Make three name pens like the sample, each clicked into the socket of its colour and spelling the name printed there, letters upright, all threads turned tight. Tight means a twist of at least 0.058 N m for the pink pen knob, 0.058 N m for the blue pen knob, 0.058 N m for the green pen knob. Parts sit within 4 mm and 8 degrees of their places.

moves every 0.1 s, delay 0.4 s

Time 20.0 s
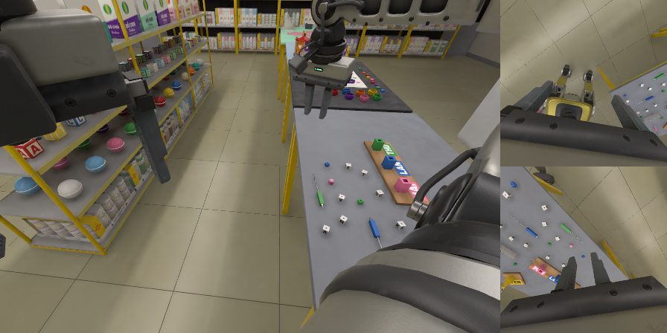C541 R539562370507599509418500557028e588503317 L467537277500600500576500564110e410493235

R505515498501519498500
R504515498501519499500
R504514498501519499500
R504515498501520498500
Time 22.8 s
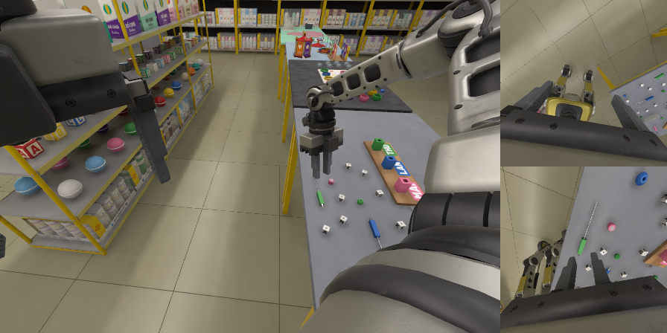C541 R551607364514595474588500548028e575512330 L467537277500600500576500564110e410493235

R502520498499518500500
R502523499499516500500
R502523499499510500500
R500520500
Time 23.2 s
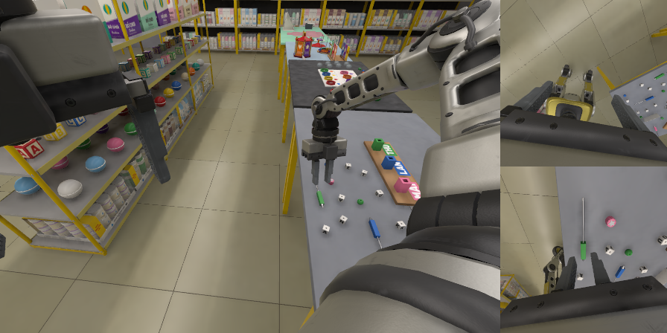C541 R552613363507595468598500521028e575516331 L467537277500600500576500564110e410493235

R499512500
hold
hold
hold
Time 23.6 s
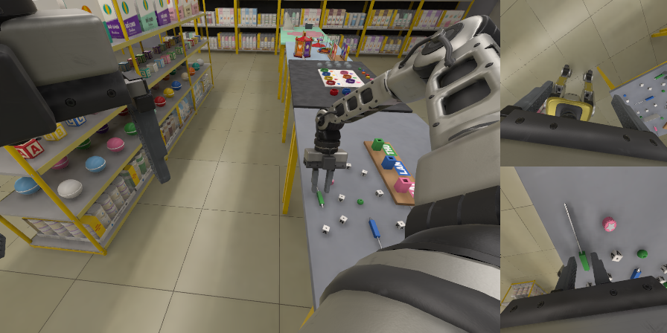C541 R553622362500594466600500498028e574522333 L467537277500600500576500564110e410493235

R500500499
hold
R500500499
hold
hold
